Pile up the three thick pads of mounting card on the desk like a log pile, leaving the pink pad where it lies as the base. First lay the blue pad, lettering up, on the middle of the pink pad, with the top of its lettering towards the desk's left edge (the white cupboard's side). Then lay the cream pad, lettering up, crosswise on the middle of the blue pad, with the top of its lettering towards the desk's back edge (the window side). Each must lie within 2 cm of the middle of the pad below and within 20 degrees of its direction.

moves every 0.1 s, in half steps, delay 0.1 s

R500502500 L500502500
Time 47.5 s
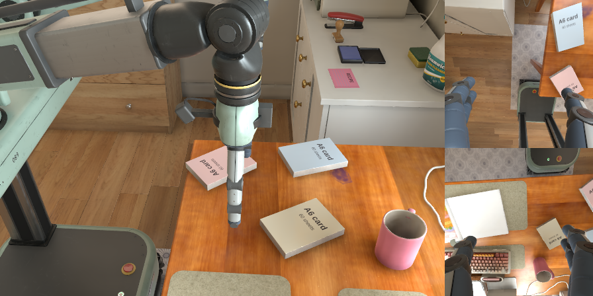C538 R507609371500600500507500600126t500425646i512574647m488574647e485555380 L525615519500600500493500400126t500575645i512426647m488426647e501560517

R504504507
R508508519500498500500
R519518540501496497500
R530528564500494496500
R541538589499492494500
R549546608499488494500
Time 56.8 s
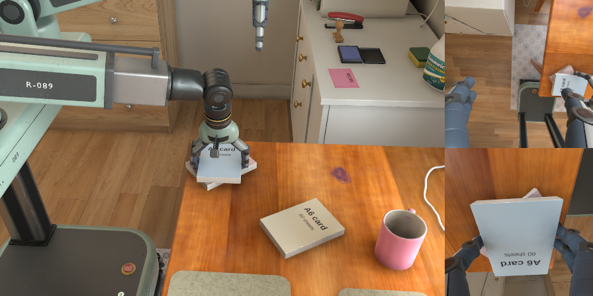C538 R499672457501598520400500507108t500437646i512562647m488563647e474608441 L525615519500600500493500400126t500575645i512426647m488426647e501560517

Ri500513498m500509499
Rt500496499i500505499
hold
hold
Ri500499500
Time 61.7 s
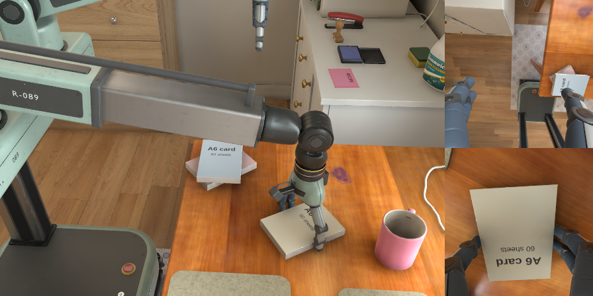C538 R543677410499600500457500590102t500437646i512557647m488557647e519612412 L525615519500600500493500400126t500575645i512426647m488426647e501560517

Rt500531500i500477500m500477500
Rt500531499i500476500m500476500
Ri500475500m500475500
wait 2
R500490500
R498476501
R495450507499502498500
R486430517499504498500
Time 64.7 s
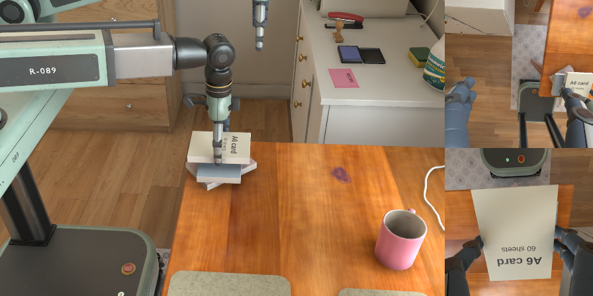C538 R499662462499600500507500600099t500440646i512556647m488556647e475598454 L525615519500600500493500400126t500575645i512426647m488426647e501560517

R502520499501502497500
R502528499
R502530499
R500528500
R500524500t500523500i500482500m500482500
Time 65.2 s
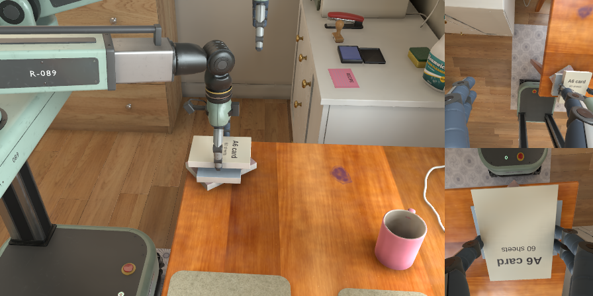C538 R499667462500600500508500600099t500440646i512556647m488556647e475602454 L525615519500600500493500400126t500575645i512426647m488426647e501560517

Rt500508501i500494501m500494501
Rt500499500i500501500m500501500
Rt500497500i500503500m500503500
Rt500496500i500505500m500505500
Rt500485499i500513500m500513500
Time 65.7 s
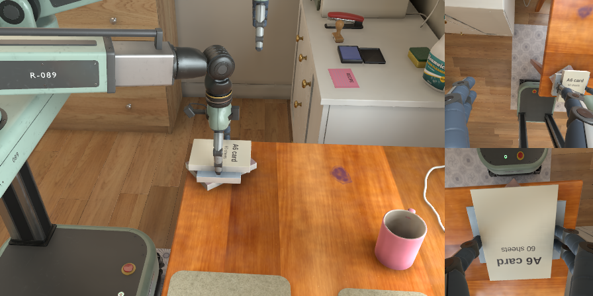C538 R499668462501600500508500600104t500437646i512559647m488559647e475604454 L525615519500600500493500400126t500575645i512426647m488426647e501560517

Rt500487499i500513500m500513500
Rt500492499i500511499m500510499
Rt500499500
Rm500502500
hold
hold
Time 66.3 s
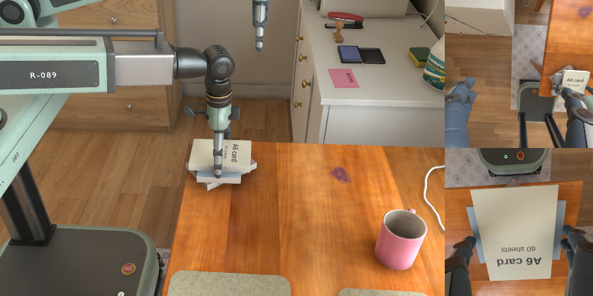C538 R499668462500600500508500600126t500425645i512574646m488574647e475604454 L525615519500600500493500400126t500575645i512426647m488426647e501560517

hold
R500492500
R500478500
R500456500
R497434499
R491412496
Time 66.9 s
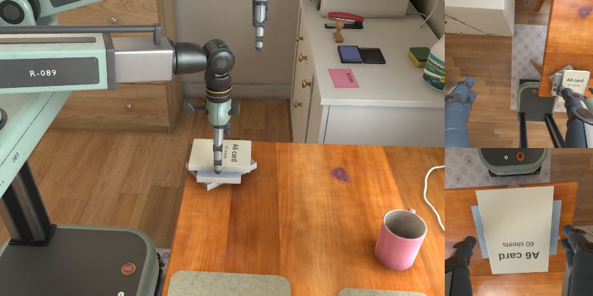C538 R499664462501600500508500600126t500425645i512574646m488574647e475601454 L525615519500600500493500400126t500575645i512426647m488426647e501560517

R481396494
R464390488
R448394483
R439410480
R439428480
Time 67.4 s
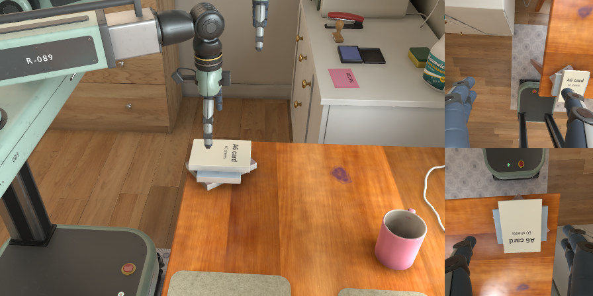C538 R492641459501600500508500600126t500425645i512574646m488574647e467582452 L525615519500600500493500400126t500575645i512426647m488426647e501560517

R451450485
R465466489
R481482494
hold
hold
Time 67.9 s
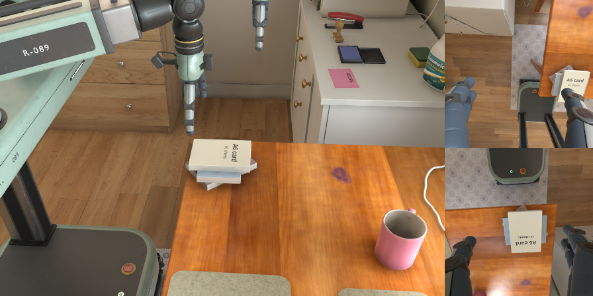C538 R485633457501600500508500600126t500425645i512574646m488574647e461576450 L525615519500600500493500400126t500575645i512426647m488426647e501560517

hold
hold
hold
hold
hold
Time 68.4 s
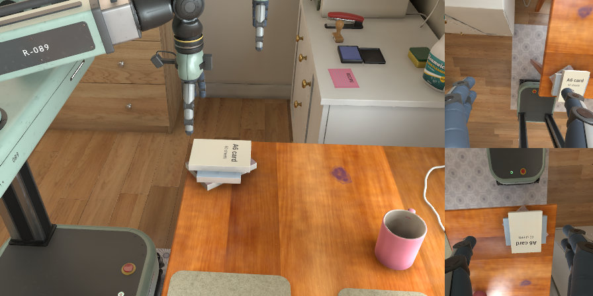C538 R485633457500600500508500600126t500425645i512574646m488574647e461576450 L525615519500600500493500400126t500575645i512426647m488426647e501560517

hold
hold
hold
hold
hold
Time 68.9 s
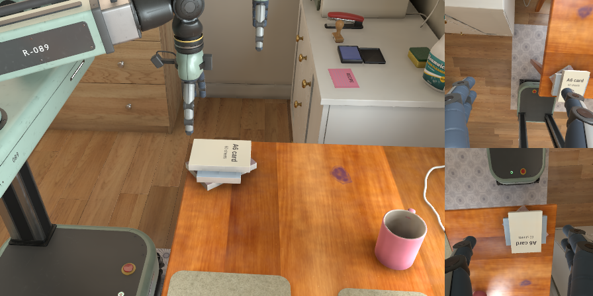C538 R485633457500600500508500600126t500425645i512574646m488574647e461576450 L525615519500600500493500400126t500575645i512426647m488426647e501560517

done
